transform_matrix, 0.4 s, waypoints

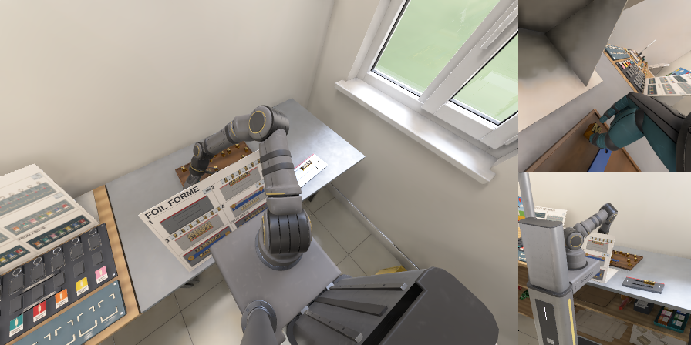R 445 145 42, 0 0 -100, -15 99 0, 13, tips 13 21 105, 13 57 106, 6 37 62. Base. Head -34 58. Camera -3 119 766, 44 -30 -84, -57 -82 0
matrix: -0.989 -0.147 -0.004 0.445 -0.147 0.989 0.003 0.145 0.004 0.003 -1.000 0.042; gripper: 0.013; thumb: 0.013 0.021 0.105; index: 0.013 0.057 0.106; middle: 0.006 0.037 0.062
base: 0.000 0.000 0.000
head: -0.602 1.005

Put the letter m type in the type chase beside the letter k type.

matrix: -0.989 -0.147 -0.003 0.445 -0.147 0.989 0.002 0.145 0.002 0.002 -1.000 0.030; gripper: 0.014; thumb: 0.012 0.021 0.105
